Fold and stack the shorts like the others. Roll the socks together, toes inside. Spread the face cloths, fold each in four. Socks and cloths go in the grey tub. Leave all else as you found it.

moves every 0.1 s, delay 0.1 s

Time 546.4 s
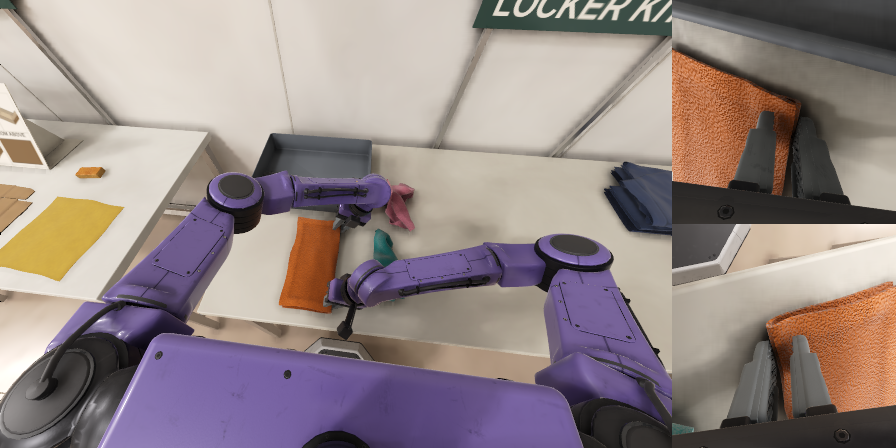C557 R502663288459591504410458510020e606593288 L508663350459591504591542491018e459584314 E507557

R511496498500500495500 L512496499499500495500
R513494498500499494504 L513494499499500494506
R512492499499498493500 L511492499499499493500
R510489500499497492506e496487506 L506489499500498492506
R506481501499495491500e491481511 L498483499500495491500e475493504
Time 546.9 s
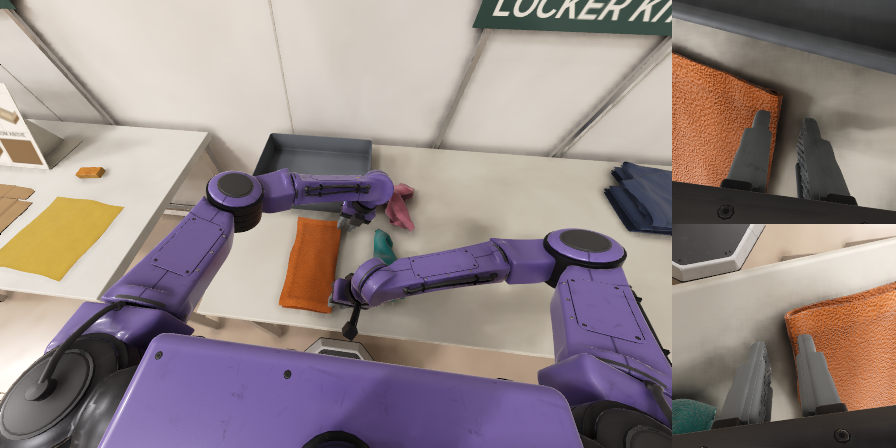C557 R506660288466594503406466508030e606588289 L512660350466594503594534491030e458583315 E507557

R504473502500493489506e488476513 L490476499500492489506
R503467504500491488500 L484470498500491489500
R503465505500490488505 L480468498500490488505
R502471506500489489500 L479473496499490489500
R502478506500489490503 L478479496499489490503
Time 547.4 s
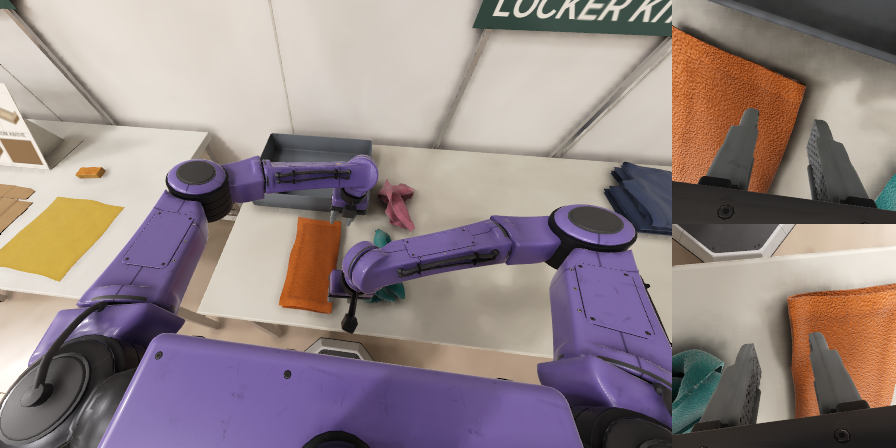C557 R508647290482598500402482495044e601577294 L506649349483598500598517505044e442577316 E507557

R501487506501488493500 L478487496499487493500
R501493507502487495503 L477492496499486495503e467496495
R501496508502486497500 L476495495499485497500e469498494
R501497509502485498503 L475496494500485497503
R501497510502485498500 L474496493500485497500
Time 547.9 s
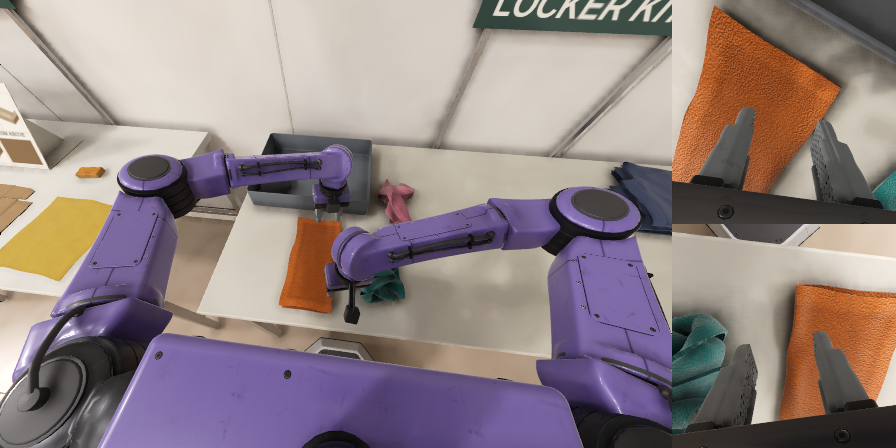C557 R509644293488599499403488478050e597572296 L497645347490599497597511522050e428574314 E507557

R501497510503485498504 L472496493500486497504
R501498510503486498500e498503500 L471496492499486497500
R501498511503486498503 L471497492499485498503
R501498511502486498500 L471497492499485498500e469498487
R501498511502485498503 L472498492500485498503
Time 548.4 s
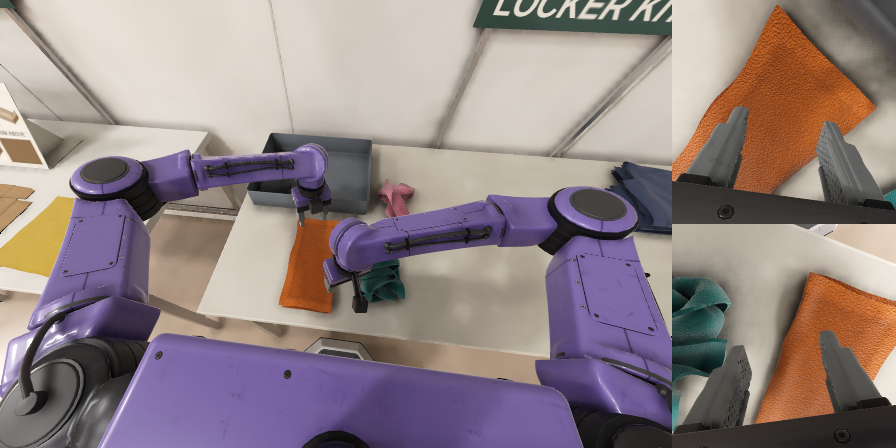C557 R509643297490600501410492458057e597573296 L485644344494600495590507542057e415572310 E507557

R501499510502486498500 L472498493500486497500
R501499510503486498503 L473498493500486497503
R501499509503486498500 L475498493500485497500
R501499509503485498504e499502501 L478499493499485497503
R501499508502485498500e499504500 L480499494499485497500
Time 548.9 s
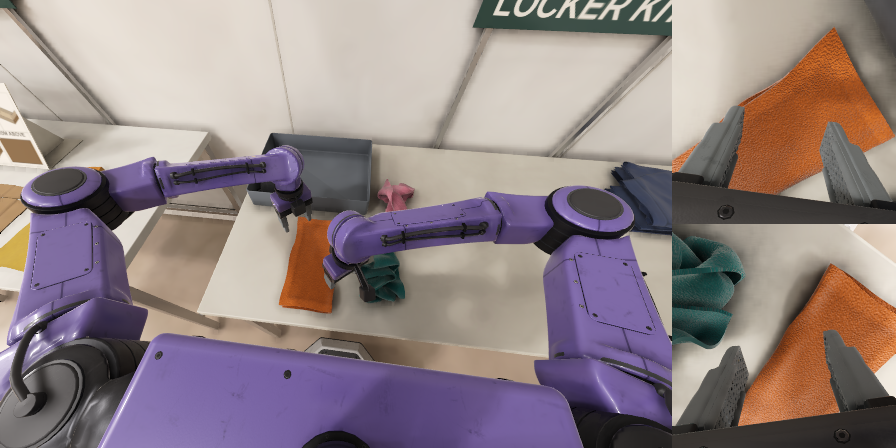C557 R509642301493600503421496438067e596572297 L474643341501600495579503562066e403571303 E507557

R501499507502485498503e498505501 L482499495499486497504e480501486
R501499505502486498500 L485499496500486497500e483502487
R500501504503487499500 L488501496500486498500
R500499503502491499500 L493499497500490498500
hold
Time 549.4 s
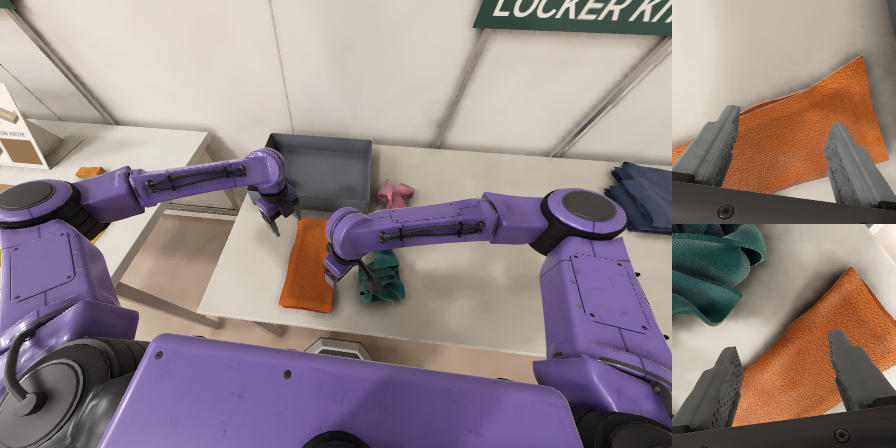C557 R510643303494600504433500426070e596574297 L469643339505600495567500575070e396572298 E507557

L499500499500498500500
R500500500500499500500 L500500500
hold
hold
hold
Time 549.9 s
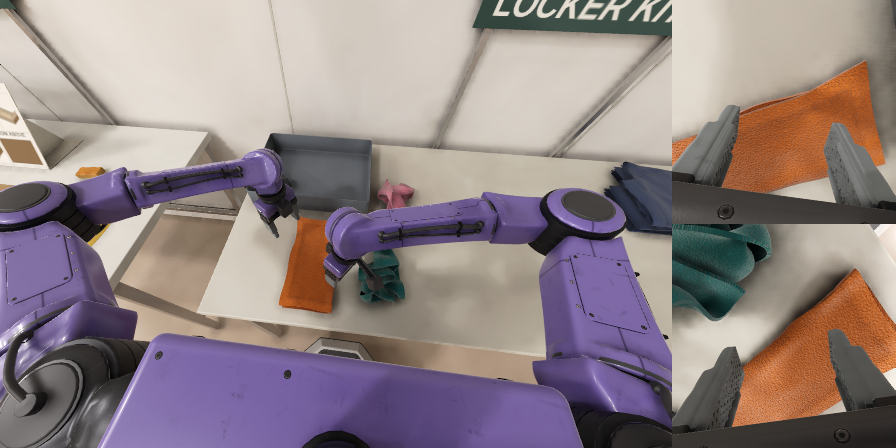C557 R509643303495600504435500424070e595574297 L468643339505600495565500576070e396572297 E507557

R498502504500496501500 L502502496500496499500
R496504508501491501503 L503504493499491499503
R493506512501488501500 L505507488499488499500
R491508514501486501500 L506508486499486499500
R490510516501486502500e494515501 L507509484499486498500
R490511518501486502500e493517501 L507510483499486498500
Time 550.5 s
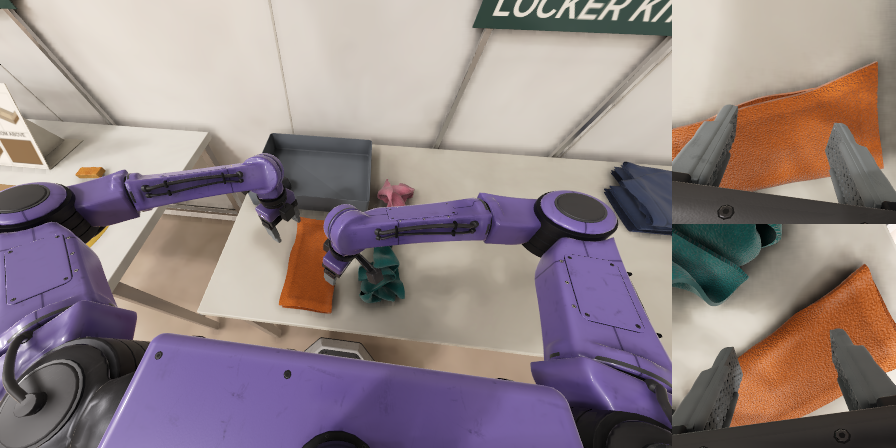C557 R507645308492600504447500415073e593577297 L470645335507600495553500585073e395572296 E507557

R489512518501486502500e492517501 L507511483499486498500
R489512519501486502500e492515501 L508512482500486498503
R489512518501486502503e491515501 L507513483500486499500
R490513517501486502500 L507514483499486499500
R491514515501487502500 L506514486499486498500
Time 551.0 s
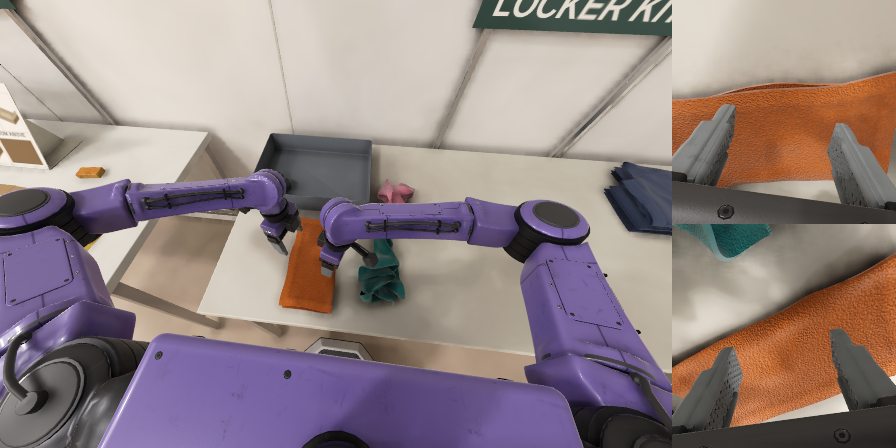C557 R502650315489599503466499406076e590584298 L473650328510599497534500594076e394574295 E507557

R492514513501487502500 L506513487499487498500
R494514510501486502500 L504513490499486498500
R495513507501487501500 L503513492499487499500
R497513505501490501500 L502514496500490499500
R499513502501494501500e499512497 L501514498500494499500
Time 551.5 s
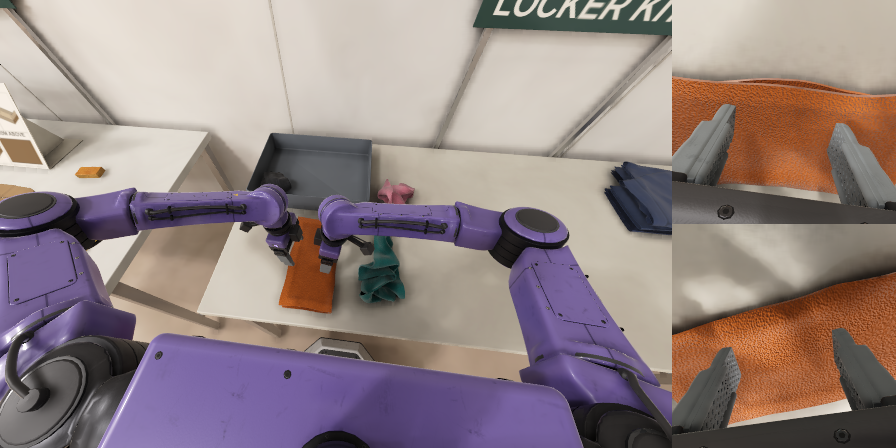C557 R500655320487599502482500402076e587588298 L475655324513599497517500598076e394575295 E507557

R500515501 L500515499
R500516500 L500515499e501509500
R500516500 L500515500
R500514500 L500514500
R500512500 L500512500
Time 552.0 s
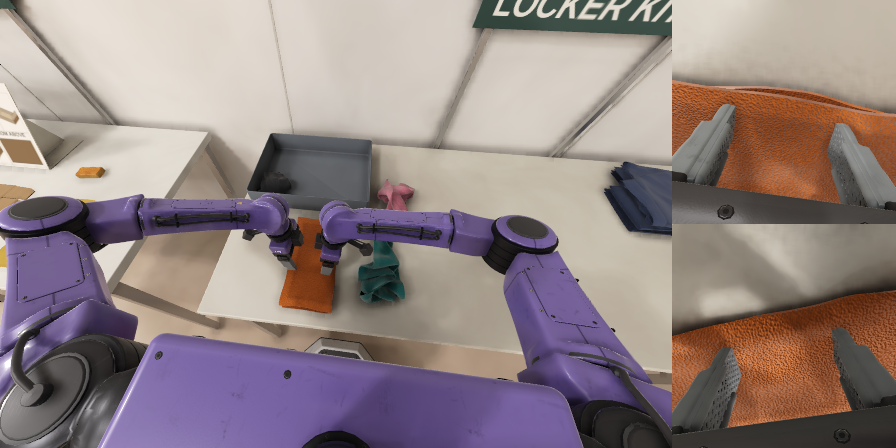C557 R499662320486599502486500401076e587593297 L475662323514599498514500599076e394578295 E507557

R500510500 L500510500
hold
hold
L500502500
hold
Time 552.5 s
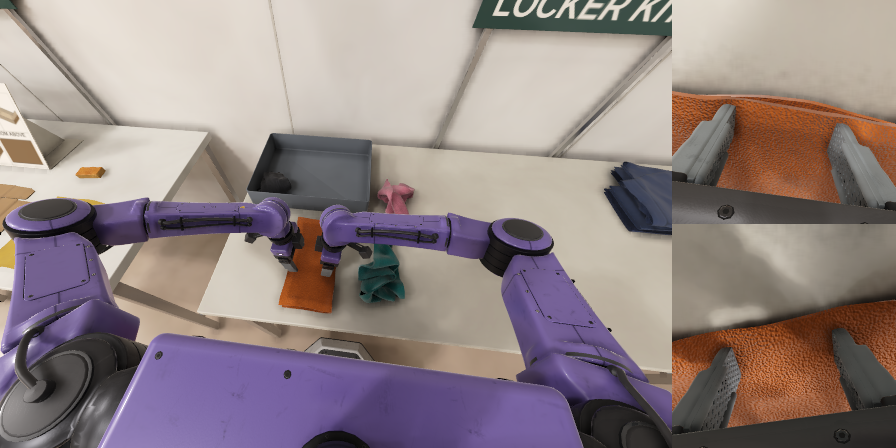C557 R499664320486599502486500401076e586594297 L475664324514599498514500599076e395579296 E507557

hold
hold
R500501500500499500494 L500502500500499500494
hold
hold
hold
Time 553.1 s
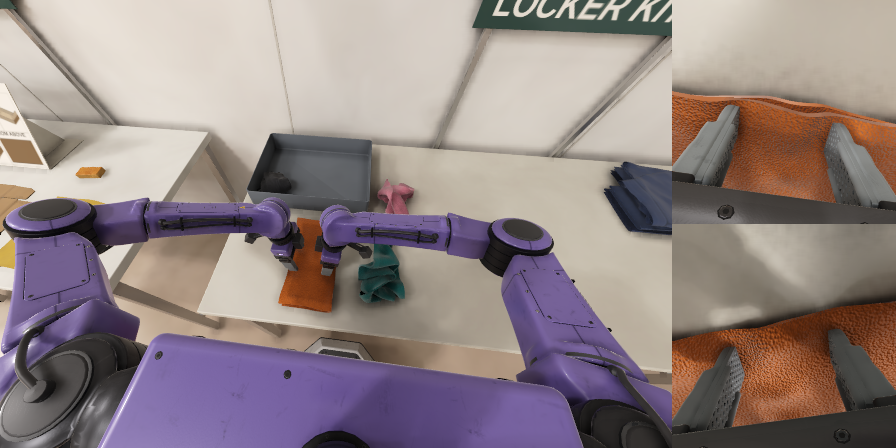C557 R499664320486599502486500401070e586594297 L475664324514599498513500599070e395579296 E507557

R500501500500500500493 L500501500500500500493
hold
R500501500500500500494 L500502500500500500494
hold
R500501500500500500493 L500502500500500500493
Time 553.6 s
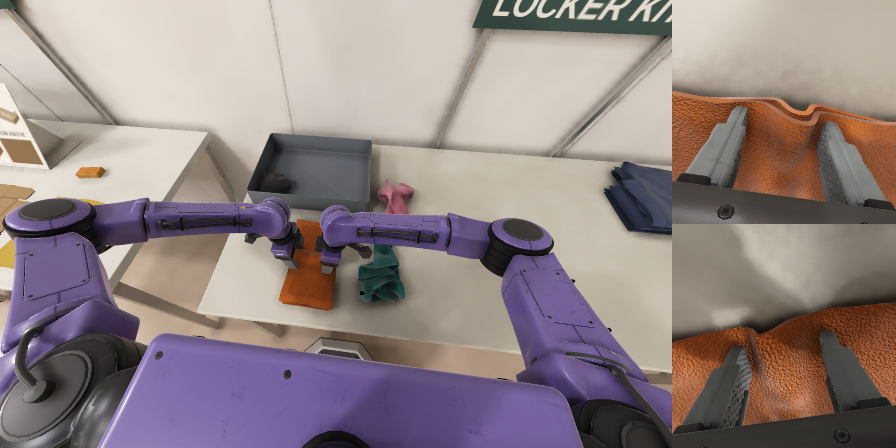C557 R499664320486599502486500401051e586594297 L475664324514599498513500599051e395579296 E507557

hold
R500501500500500500494 L500501500499500500493
hold
hold
hold
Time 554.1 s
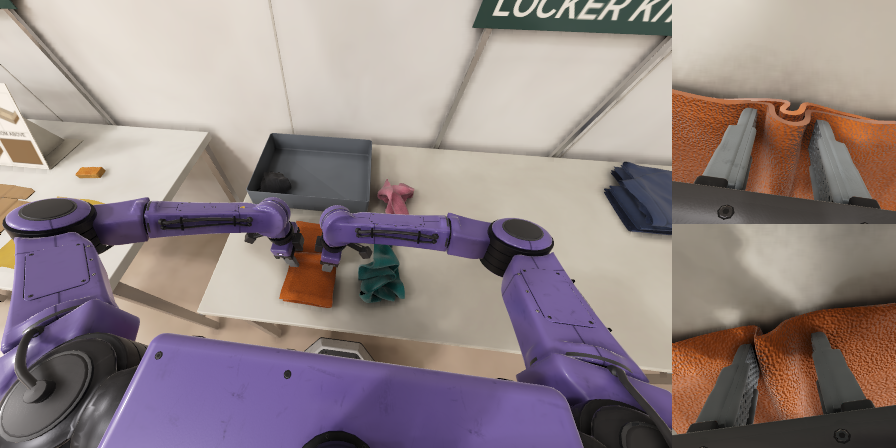C557 R499664320486599502486500401045e586594297 L475664324514599498513500599044e395579296 E507557

R500501500499500500493 L500502500500501500494
hold
R500501500500500500493 L500502500500500500493
hold
R501501500500500500494 L500501500500500500493
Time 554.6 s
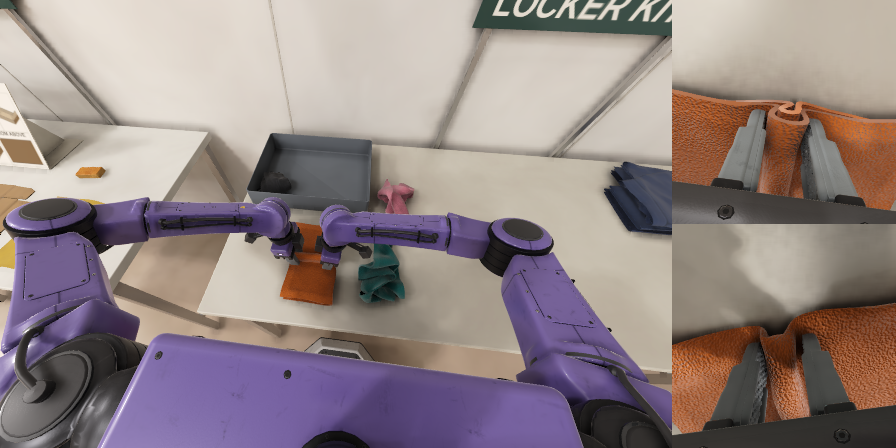C557 R499664320486599502486500401031e586594297 L475664324513599498513500599032e395579296 E507557

hold
R500501501500500500492 L500502500500500500493
hold
R500501500500500499493 L500502500500500500491
hold
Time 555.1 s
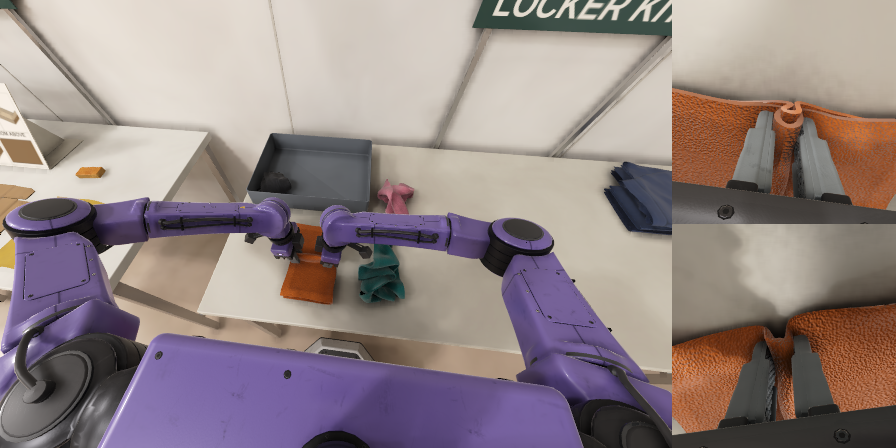C557 R499664320486599502486500401014e586593297 L475664324513599498513500599016e395579296 E507557

hold
R500501500500500500493
R501501500500500500493 L500501500500500500492
hold
hold
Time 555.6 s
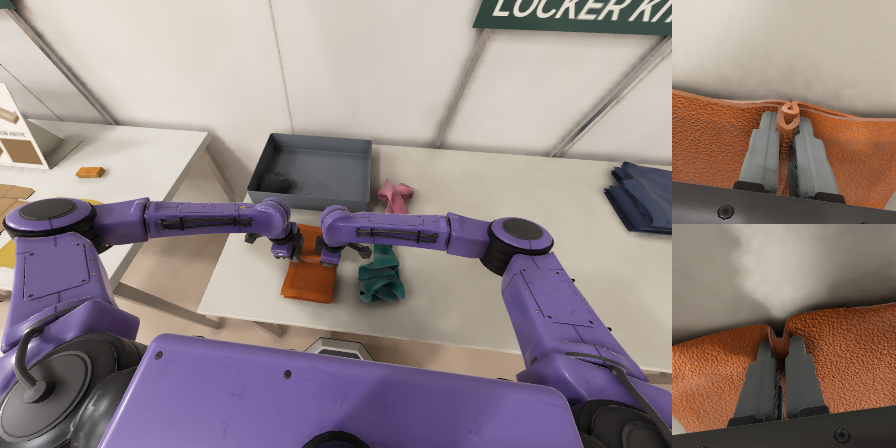C557 R499664320486599502486500401011e586593297 L475664324514599499513500599014e395579296 E507557

hold
L500502499499500500493
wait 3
R500499500 L500499500
R500496501e501501499 L500496500
R500491500 L500491500
R501486500 L500486500
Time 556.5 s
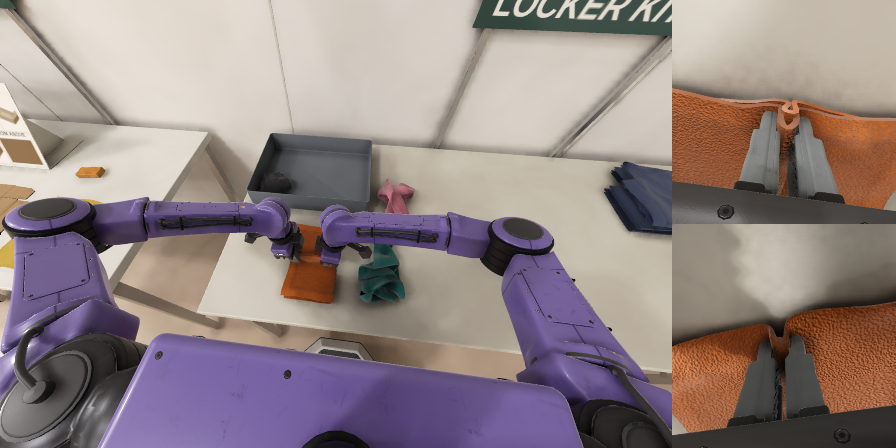C557 R499664320486599502486500401010e586593297 L475664324514599498513500599014e395579296 E507557

R500481500 L500481500
R500477500 L500477500e495494496
R500470500500499500500 L500470499
R500462500e505482503 L500463499500499500500
R501452501500498500500e504475504 L500452499
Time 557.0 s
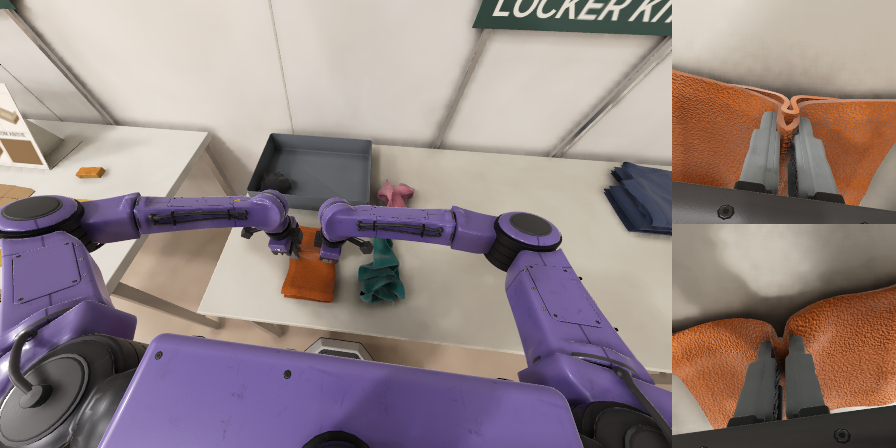C557 R499655320486599502487501401010e588587298 L475655323514599498513500599014e393575294 E507557

R501445501499498500500e503472504 L500445498500498500500
R501442502499497500500e502467504 L501442499
R501442502e501468503 L501443500499498501500
R504444505e501468502 L504444503
R507446509 L507446508
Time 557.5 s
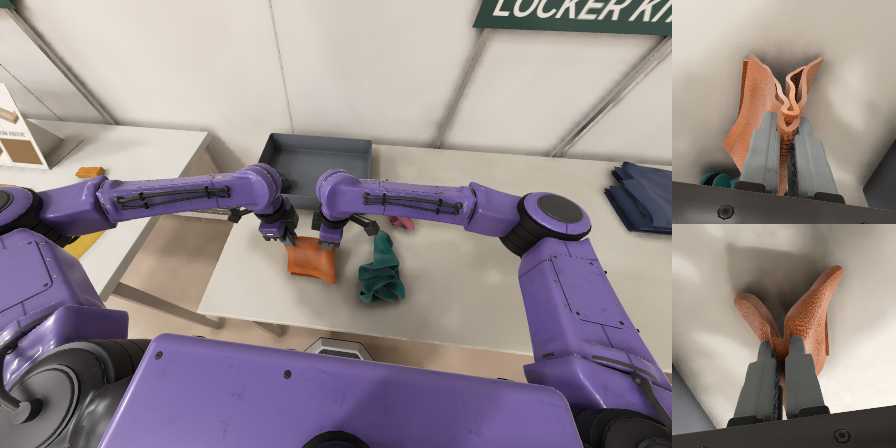C557 R500632321486599501489500401010e589575299 L475632323514599499510499599014e391566292 E507557

R511449513e505471498 L511448513
R513452516e506475497 L514452516
R514459515e505480497 L514459516
R512468513e505485497 L512468513
R508481508 L508480508
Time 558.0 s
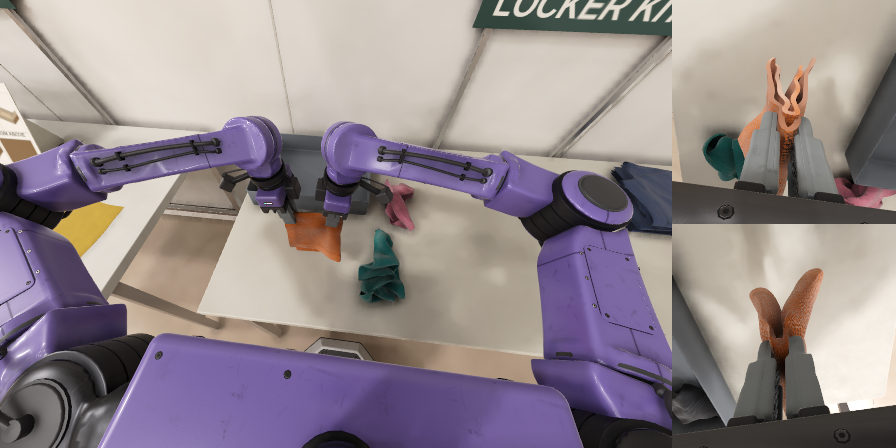C557 R505611326486599501489500401010e591565298 L480611329513599498510500599014e396558295 E507557

L504490504
hold
hold
hold
R500500500
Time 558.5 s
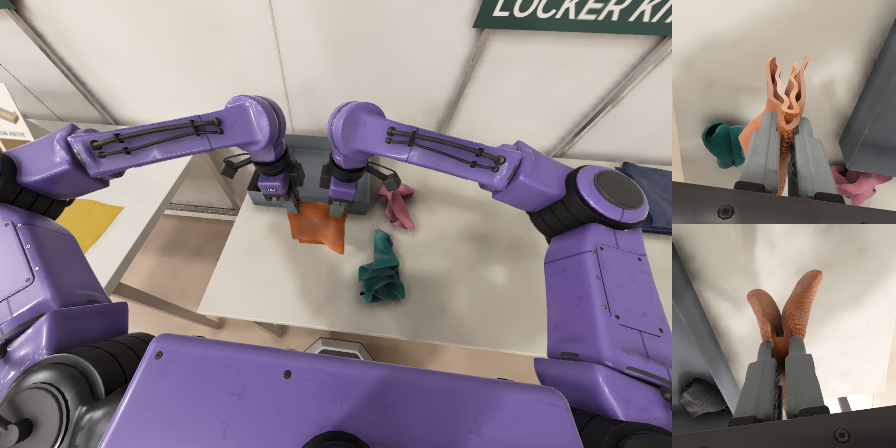C557 R506609328486599501489500401010e592564298 L481609330513599498510500600014e398556296 E507557

hold
hold
hold
hold
hold
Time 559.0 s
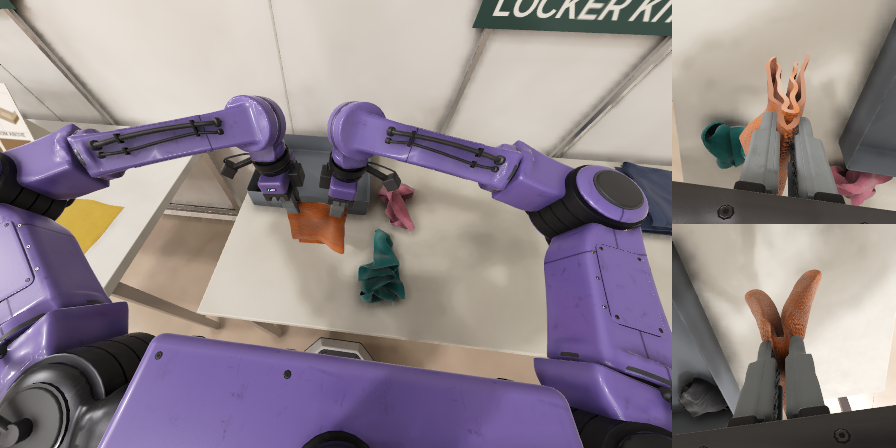C557 R506609328486599501489500401010e591564298 L481609330513599499510500600014e397556296 E507557

L500500500
hold
hold
hold
hold
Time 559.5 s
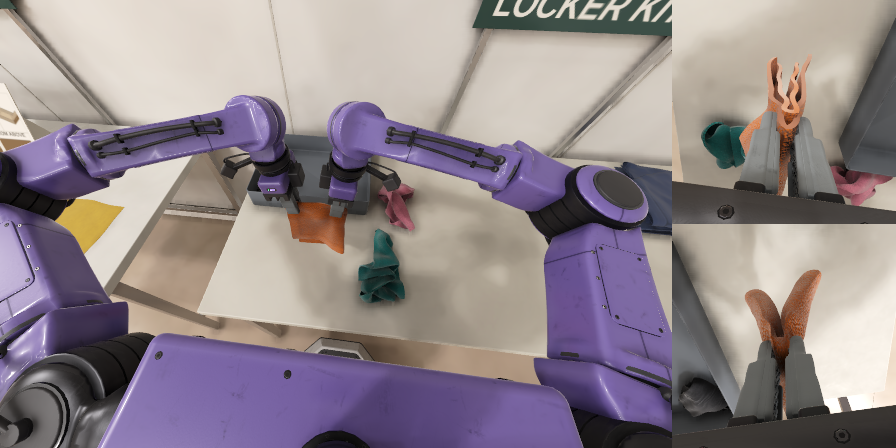C557 R505609328486599501489500401010e591564298 L481609330513599499510500600014e397556296 E507557

hold
hold
hold
hold
hold
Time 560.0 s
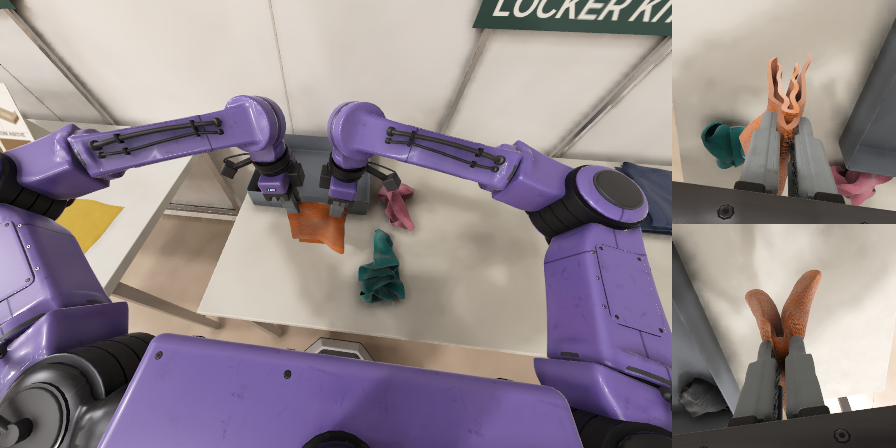C557 R505609328486599501489500401010e591564298 L481609330513599498510500600014e397556296 E507557

hold
hold
hold
hold
hold
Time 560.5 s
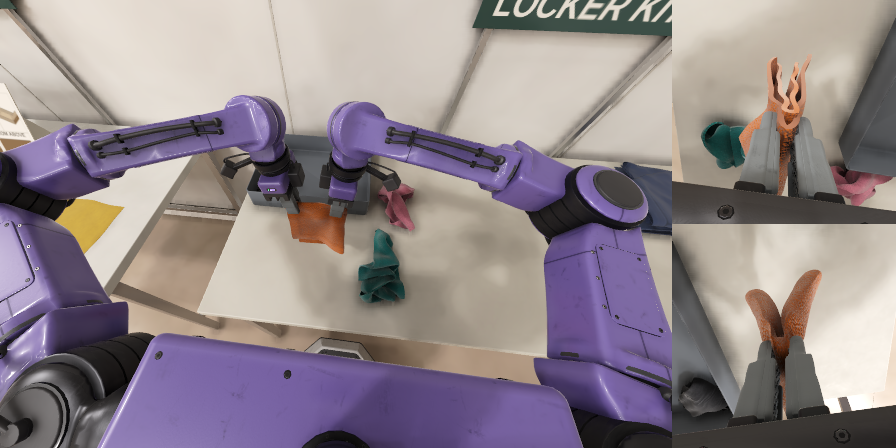C557 R506609328486599501489500401010e591564298 L481609330513599499510500600014e397556296 E507557

hold
hold
hold
hold
hold
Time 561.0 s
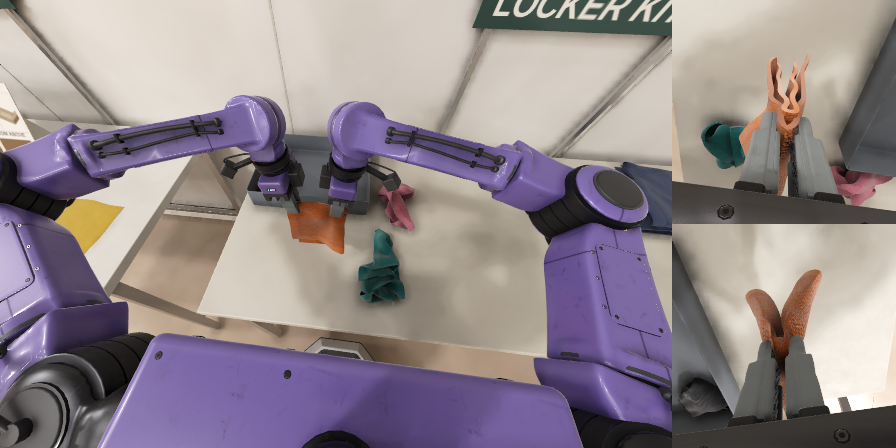C557 R506609328486599501489500401010e591564298 L481609330513599499510500600014e397556296 E507557

hold
hold
B502500500
B512500501
B528500502
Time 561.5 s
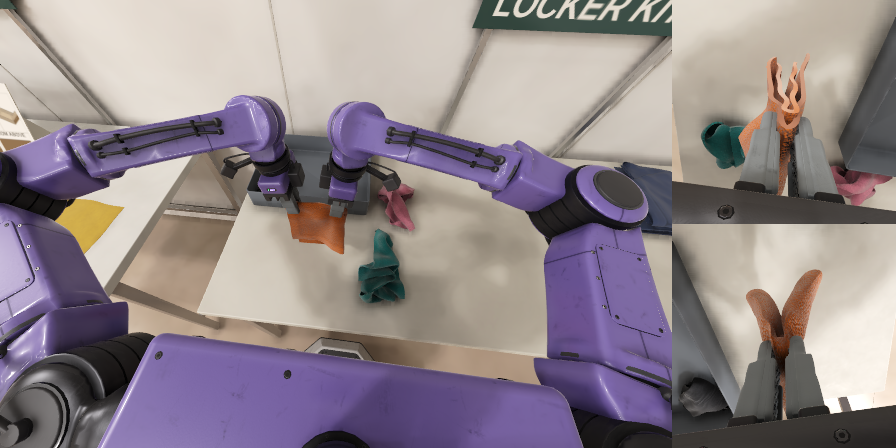C557 R506609328486599502489500401010e592564299 L481609331513599499510500600014e398556297 E507557

R500501503500499500500 B543500503
R501503507 B554500504
B559500505
B558500505
B551500505
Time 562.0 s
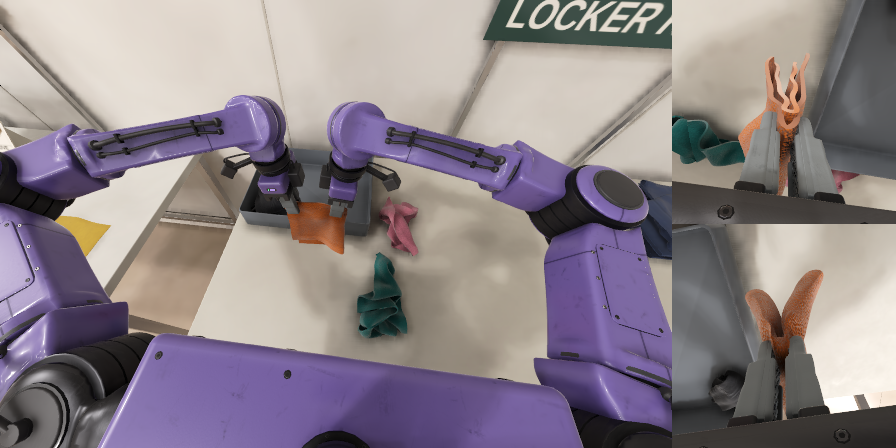C557 R505609327486599501490500401010e591564296 L481609330513599498510501600014e397556295 E507557

B539500504
B524500502
hold
hold
hold
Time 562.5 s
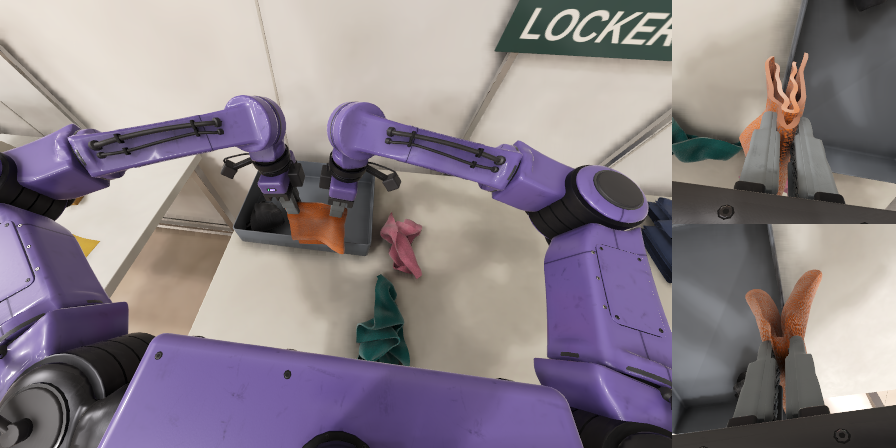C557 R506609327486599501490500401010e591564297 L481609330513599498510500600014e397556296 E507557

hold
hold
hold
hold
hold
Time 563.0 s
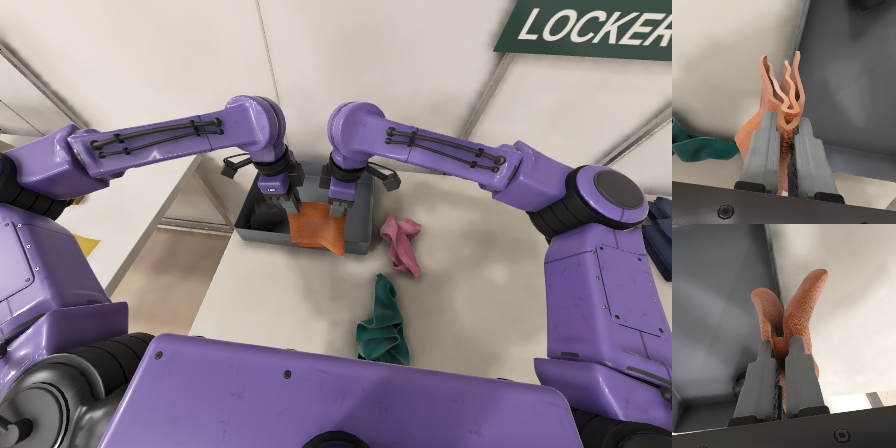C557 R506609328486599501490500401010e591564297 L481609330513599498510500600014e397556296 E507557

hold
hold
hold
hold
hold
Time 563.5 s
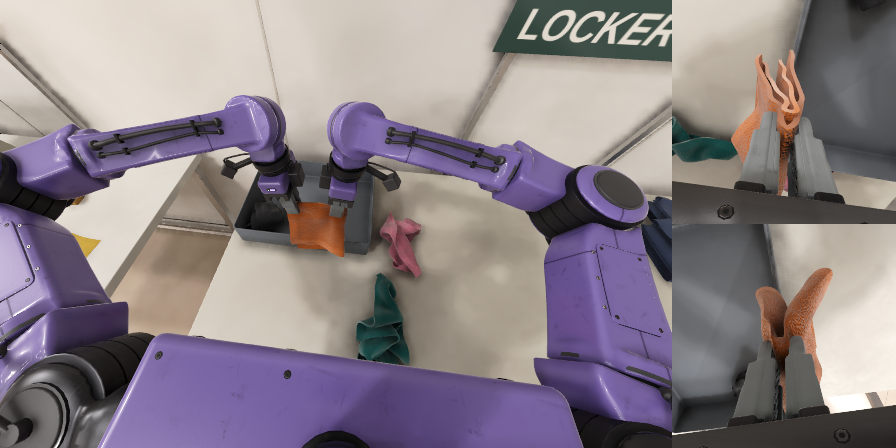C557 R506609328486599501490500401010e591564298 L481609330513599498510500600014e397556296 E507557

hold
R501500510505500499500 L501499510505500499500
R503500522510500499500 L503500523509501499500
R504500536513500498500e498503501 L504500536513501498500
R506499544515500498500e496505502 L506500544515501498500
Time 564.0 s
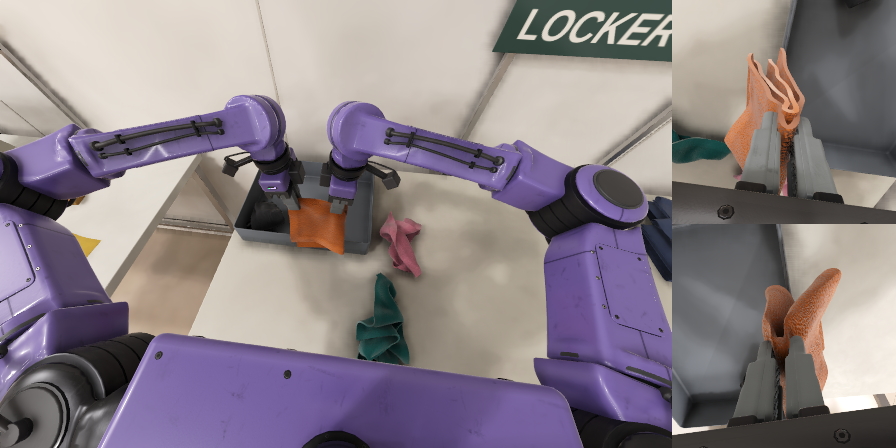C557 R506609333487599509490508401010e591564298 L482609336514599506510493599013e398557297 E507557

R506499550516501498500e496507502 L506499550516501498500
R507499553516501498500e493508503 L506499554516501498500
R507499554516501499500e493508503 L506499554516501498500
R506500552516501499500e492507503 L506499553516501498500
R506500548517501498500e495509502 L506500549516501498500
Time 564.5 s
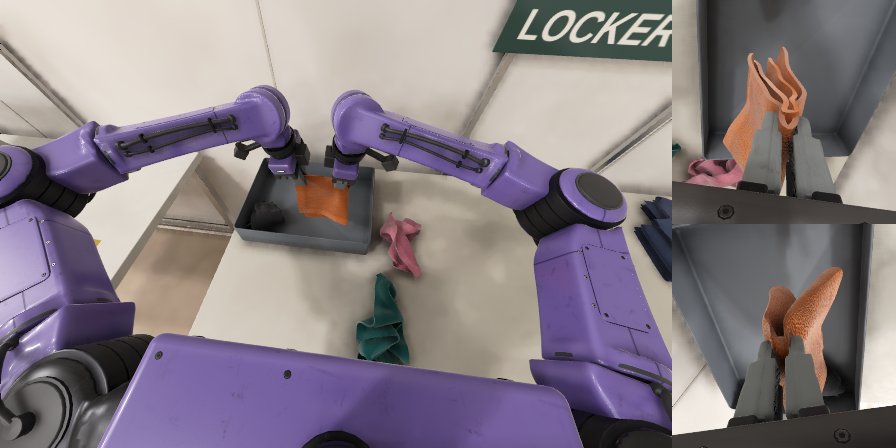C557 R508609354489595529489528405010e588567299 L484609357517595526511472595011e402559301 E507557

R505502545517501498500 L505502545516501498500e507509507
R505505542517500498500 L504506542517501498500e505512506
R503511541517500498500 L504511540517500498500e504515505
R503516540517500498500 L503516540517500498500e504516505
R503520539517500498500 L503520539516500498500e503517504
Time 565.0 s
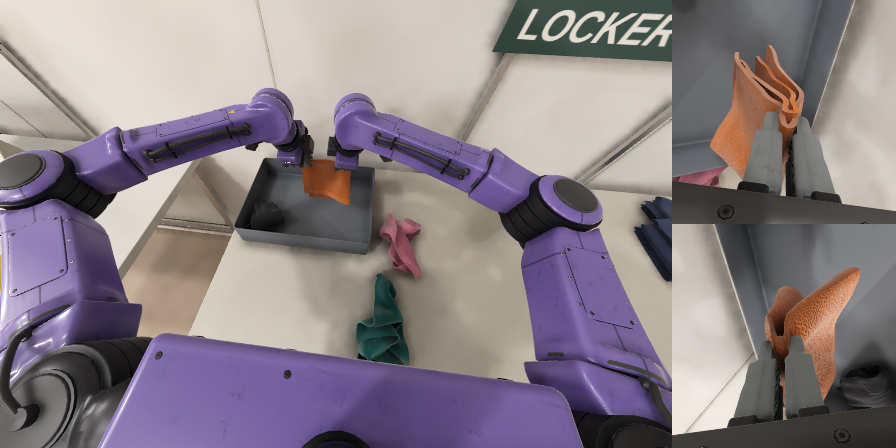C557 R510613373493586551490550414010e585572300 L486613376520585548511449586011e405564304 E507557

R503521536517500499500 L502521536516500498500
R502521532517500499500 L502521531516500498495
R502518525517500499500 L502518525516500498495
R501514518516500498500 L502515518516501498500
R501509510 L501509511512501498500
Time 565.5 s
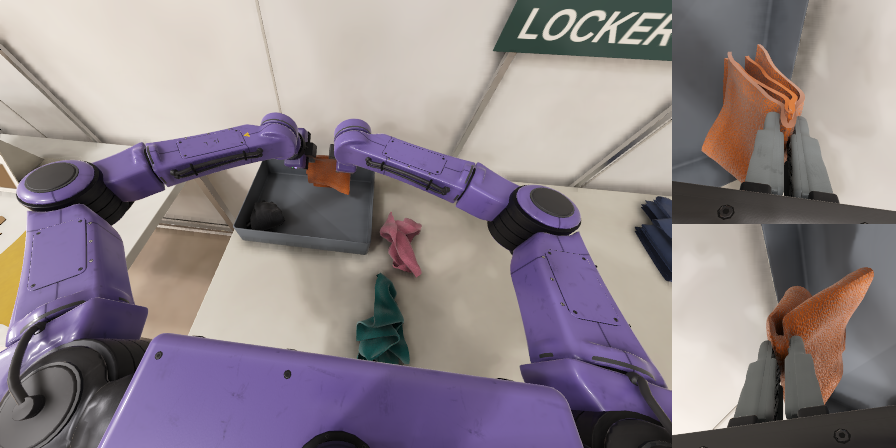C557 R511620384494574567491567426010e584577300 L486620387521574563509434574009e406570305 E507557

R500504505507500499500
hold
hold
hold
hold
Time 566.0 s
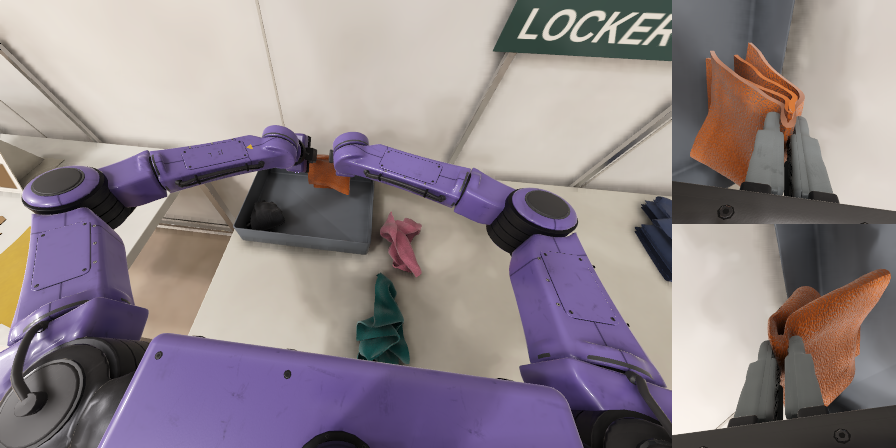C557 R511621385494570571492571430010e584578300 L487621389523570567509430570009e405571305 E507557

hold
hold
hold
hold
hold
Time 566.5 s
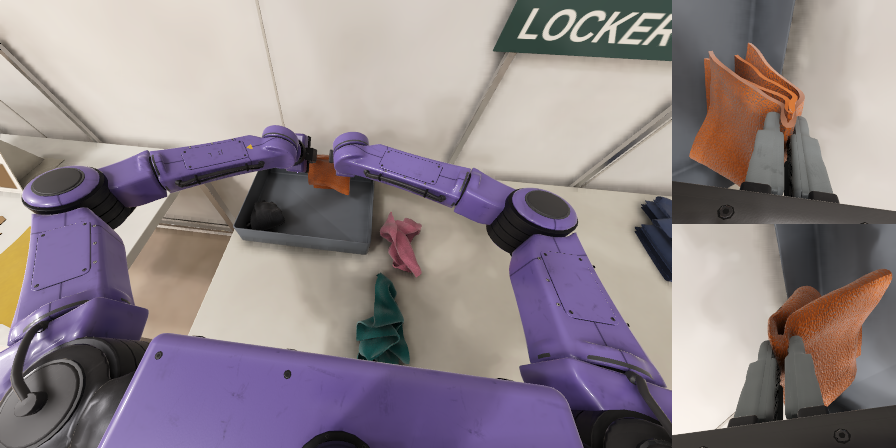C557 R511621385495570571492571430010e584578300 L487621389523570567509430570009e405571305 E507557

L500499500501500500500
hold
hold
hold
hold
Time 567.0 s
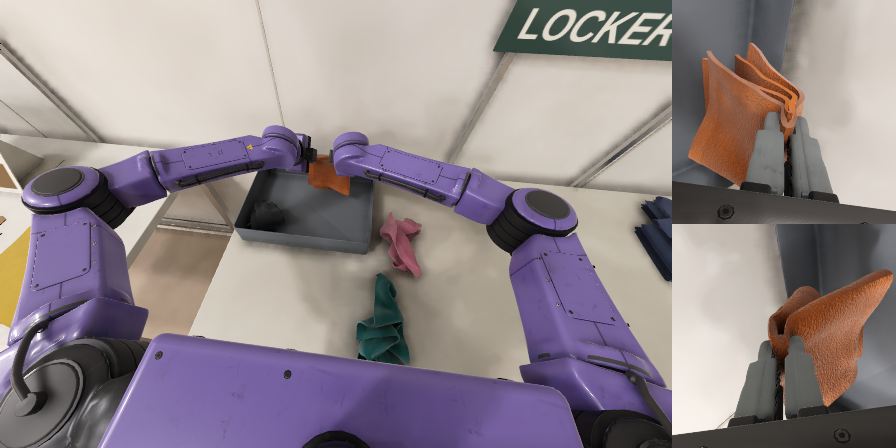C557 R511621386495570571492571430010e584578300 L487621389523570568509429570009e405571305 E507557

hold
hold
hold
hold
hold
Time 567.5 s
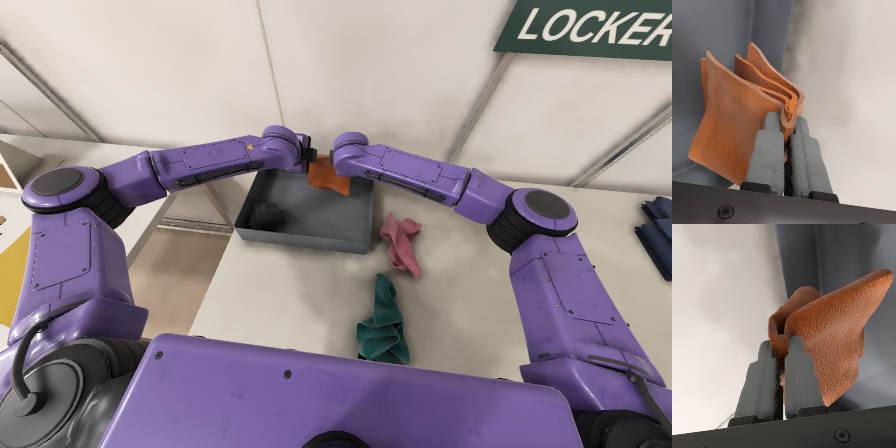C557 R511621385495570571492571430010e584578300 L487621389523570568509429570009e405571304 E507557

hold
hold
hold
hold
hold
hold
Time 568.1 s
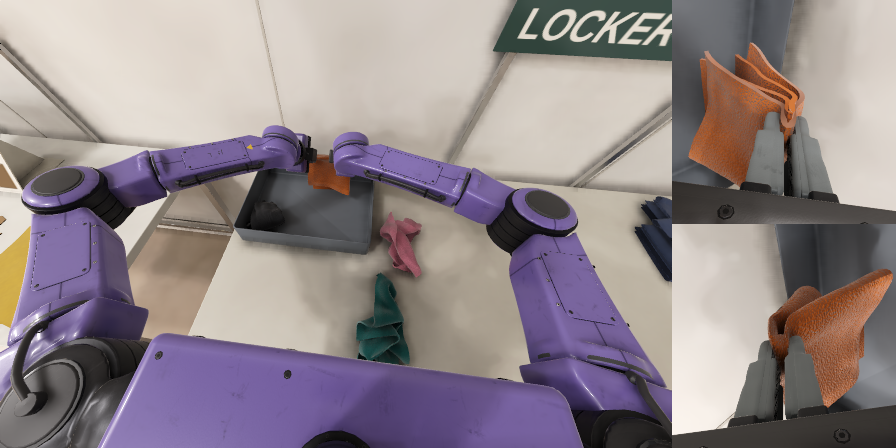C557 R511621386495570571492571430010e584578300 L487621389523570568509429570009e405571304 E507557

hold
hold
hold
hold
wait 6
R502501509 L501501509
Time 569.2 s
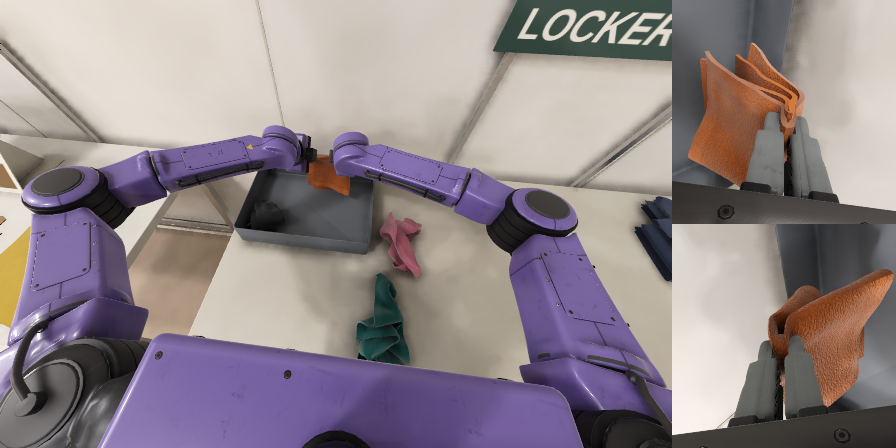C557 R511621386495570571492571430010e584578300 L487621389523570568509429570009e405571304 E507557

R503502518 L503502518
R504504528 L504505527e516505510
R504506532 L504507531
R504508530 L504508529
R503509524 L503508524
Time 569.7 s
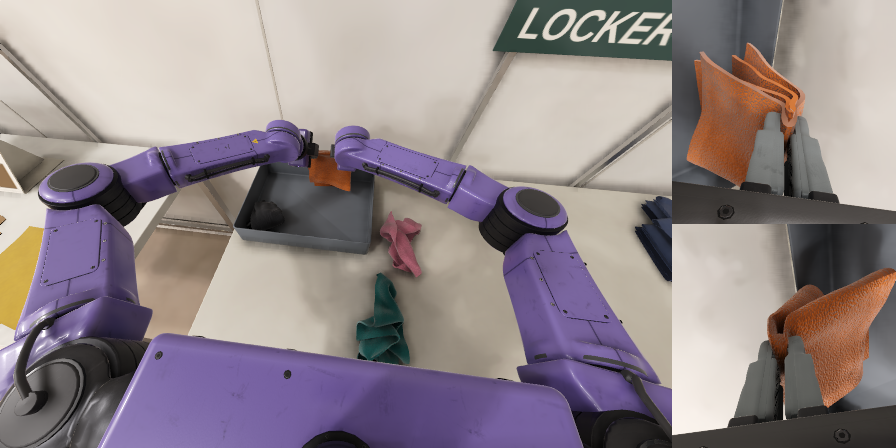C557 R512622394495570571492570429010e578578301 L488623397522571567509430571009e411572308 E507557

R502510514 L502510515
R501512506 L501512507
R500516501e497510499 L500515502
R500519500e497511499 L500517500e501511500
R500519500e497510499 L499518500
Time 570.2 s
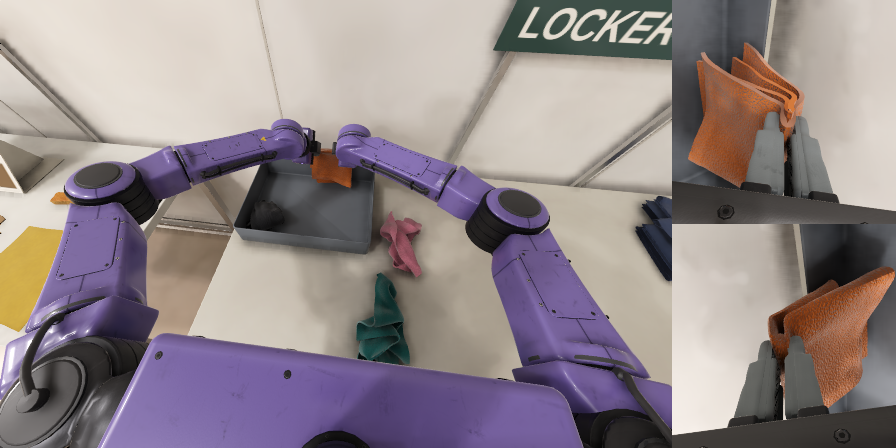C557 R513628399495570571492571430010e575581301 L488628402523570568509429570009e415574310 E507557

R500518499e498509499 L500518499
R500514496 L499515496
R499511491 L499511491
R498508483 L498507483
R497506476 L497506475
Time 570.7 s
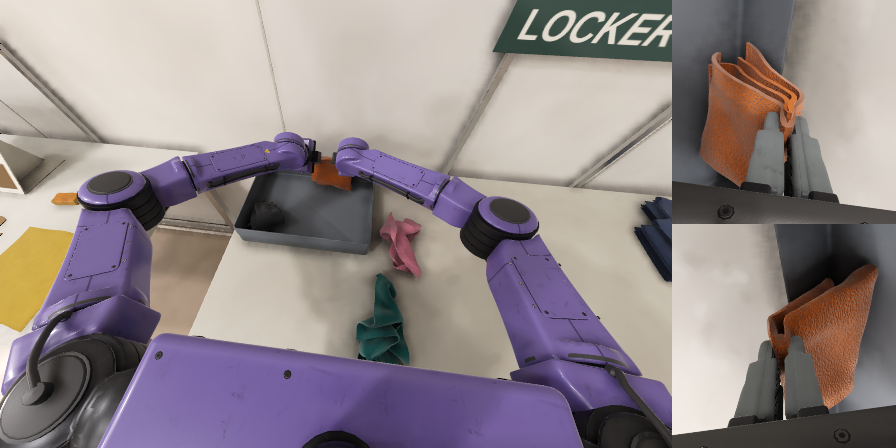C557 R512635397494570571492571430010e576584300 L488635400523570568509429570009e414578309 E507557

R497505471 L496506471
R497506470499500500500e516504497 L496507470500500500500
R497509471498500500500e513506497 L496509471498499500500
R497512472496500500500e510507497 L497512472496500501500
R497514474495501501500e508506497 L497514473495500501500
